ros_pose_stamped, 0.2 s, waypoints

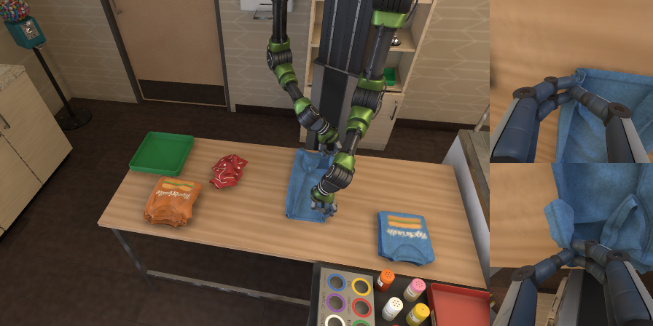R 196 158 99, -10 19 -98, 40 -89 -21, 0, tips 0 -5 140, 12 7 144, -12 7 144. L 457 297 53, -11 20 -97, 46 -86 -23, 0, tips 0 5 141, 12 -7 144, -12 -5 143. Base. Camera 1213 594 1190, -49 -48 -73, -65 76 -6
right_pose: {position: {x: 0.1963, y: 0.1585, z: 0.0991}, orientation: {x: -0.972, y: -0.207, z: 0.031, w: 0.103}}
right_gripper: {position: 0.0000}
right_thumb: {thumb_x: 0.0000, thumb_y: -0.0047, thumb_z: 0.1404}
right_index: {index_x: 0.0115, index_y: 0.0067, index_z: 0.1437}
right_middle: {middle_x: -0.0115, middle_y: 0.0066, middle_z: 0.1440}
left_pose: {position: {x: 0.4571, y: 0.2965, z: 0.0528}, orientation: {x: -0.964, y: -0.240, z: 0.029, w: 0.111}}
left_gripper: {position: 0.0000}
left_thumb: {thumb_x: 0.0000, thumb_y: 0.0051, thumb_z: 0.1405}
left_index: {index_x: 0.0115, index_y: -0.0069, index_z: 0.1440}
left_middle: {middle_x: -0.0115, middle_y: -0.0049, middle_z: 0.1431}
base: {forward: 0.0000, left: 0.0000, turn_left: 0.000}

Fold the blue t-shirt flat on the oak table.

right_pose: {position: {x: 0.2084, y: 0.1370, z: 0.0936}, orientation: {x: -0.959, y: -0.250, z: 0.032, w: 0.132}}
right_thumb: {thumb_x: 0.0000, thumb_y: 0.0142, thumb_z: 0.1289}
right_index: {index_x: 0.0115, index_y: -0.0100, index_z: 0.1354}
right_middle: {middle_x: -0.0115, middle_y: -0.0110, middle_z: 0.1352}
left_pose: {position: {x: 0.4619, y: 0.2884, z: 0.0506}, orientation: {x: -0.960, y: -0.239, z: 0.037, w: 0.141}}
left_thumb: {thumb_x: 0.0000, thumb_y: -0.0140, thumb_z: 0.1290}
left_index: {index_x: 0.0115, index_y: 0.0108, index_z: 0.1355}
left_middle: {middle_x: -0.0115, middle_y: 0.0108, middle_z: 0.1349}
base: {forward: 0.0000, left: -0.0001, turn_left: 0.000}
